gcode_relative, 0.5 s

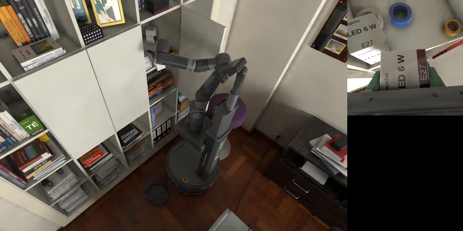R 392 80 1337, 52 -27 -81, -28 -95 13, 59. Camera -512 827 2237, 43 -43 -79, -69 -72 2

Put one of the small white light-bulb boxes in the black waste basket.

G91 G1 X-34.0 Y54.1 Z-74.5 A3.8 B0.1 C18.9 S54.4
